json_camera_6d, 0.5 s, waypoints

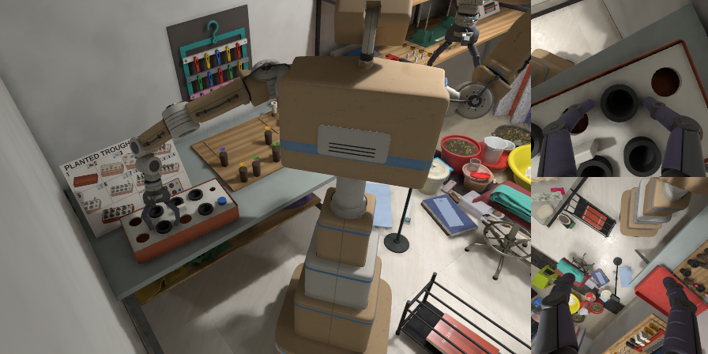R 602 -347 1252, 5 75 66, -95 -17 27, 126, tips 0 -74 146, 0 74 147. L -372 172 1411, 11 91 40, -98 15 -9, 72, tips 0 43 146, 0 -45 146. Base. Camera 1127, -5 -75 -66
{"right": {"position": [0.602, -0.347, 1.252], "rotation": [-0.310, 0.640, -0.703, -0.949, -0.166, 0.267], "gripper": 0.126, "thumb": [0.000, -0.074, 0.146], "index": [0.000, 0.074, 0.147]}, "left": {"position": [-0.372, 0.172, 1.411], "rotation": [0.145, 0.383, -0.913, -0.984, 0.154, -0.091], "gripper": 0.072, "thumb": [0.000, 0.043, 0.146], "index": [0.000, -0.045, 0.146]}, "base": [0.000, 0.000, 0.000]}

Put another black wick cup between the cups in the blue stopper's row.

{"right": {"position": [0.602, -0.346, 1.251], "rotation": [-0.310, 0.640, -0.704, -0.949, -0.168, 0.265], "gripper": 0.126, "thumb": [0.000, -0.074, 0.146], "index": [0.000, 0.074, 0.147]}, "left": {"position": [-0.328, 0.119, 1.419], "rotation": [0.004, 0.401, -0.916, -0.998, 0.056, 0.020], "gripper": 0.070, "thumb": [0.000, 0.043, 0.146], "index": [0.000, -0.043, 0.146]}, "base": [0.000, 0.000, 0.000]}
